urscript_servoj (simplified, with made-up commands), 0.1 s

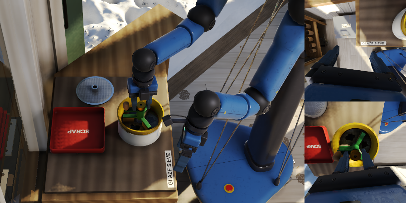R joints -38 40 62 0 -103 -51, 540 140 151, 0 0 -100, -100 2 0, 39. L joints 27 12 119 2 -114 131, 477 411 213, 27 11 -96, -37 -91 -21, 94. Torso joints 769. Camera 831 1218 1507, -19 -61 -77, -97 23 6
right: servoj([-0.6598, 0.7067, 1.0851, -0.0033, -1.7909, -0.8869])
right: rq_move(149)
left: servoj([0.4717, 0.2125, 2.0736, 0.0313, -1.9883, 2.2816])
left: rq_move(0)
set_torso([0.769])

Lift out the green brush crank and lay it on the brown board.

right: servoj([-0.6596, 0.7085, 1.0801, -0.0033, -1.7884, -0.8770])
right: rq_move(255)
